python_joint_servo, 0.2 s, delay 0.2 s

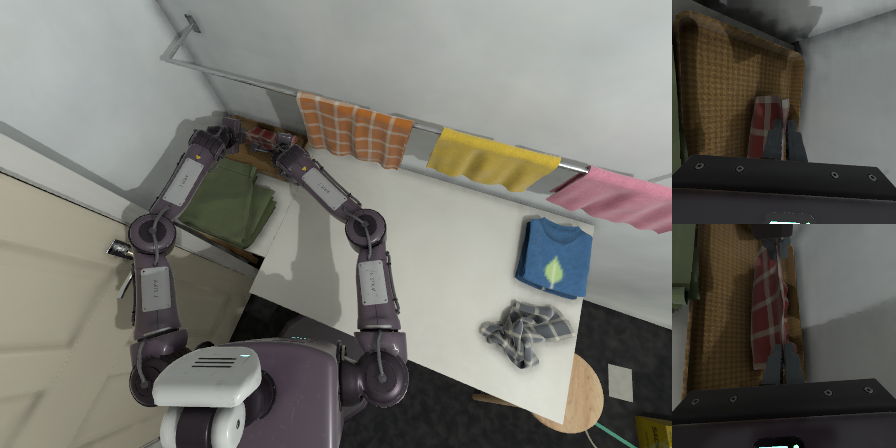R joints 88 1 -94 46 -38 -16 48, 777 78 94, 70 29 -65, 71 -28 65, 3. L joints 99 15 -125 38 -36 10 21, 836 219 94, 67 -4 -74, 70 -29 65, 5. Torso joints 621. Base. Camera 168 -196 988, 32 8 -94, -1 -100 -9
right.servo_j([1.528, 0.016, -1.647, 0.803, -0.656, -0.285, 0.842])
right.gripper.move(0.003)
left.servo_j([1.725, 0.260, -2.182, 0.669, -0.630, 0.168, 0.370])
left.gripper.move(0.005)
torso.move(0.621)
base.move(0.000, 0.000, 0.000)

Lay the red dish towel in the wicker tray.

right.servo_j([1.485, 0.004, -1.572, 0.783, -0.775, -0.204, 0.911])
right.gripper.move(0.002)
left.servo_j([1.688, 0.195, -2.176, 0.555, -0.835, 0.264, 0.255])
left.gripper.move(0.007)
